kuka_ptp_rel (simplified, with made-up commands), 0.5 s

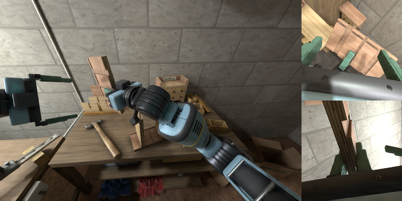R joints 85 6 -49 111 23 -61 30, 549 121 1150, 68 72 -15, -73 68 -3, 18. L joints 83 76 -34 129 88 -46 -54, 501 243 1147, 68 -62 -39, 55 8 83, 110. Torso joints 408. Base. Head -4 35. Camera 201 -6 1332, 82 -6 -57, -7 -100 0

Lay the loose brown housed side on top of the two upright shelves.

R: PTP_REL {A1 5.95, A2 4.60, A3 -4.70, A4 4.12, A5 -2.03, A6 -7.60, A7 -8.17}
R: GRIP(0.2)
L: PTP_REL {A1 1.32, A2 2.02, A3 1.22, A4 -8.86, A5 17.27, A6 -13.62, A7 -2.12}
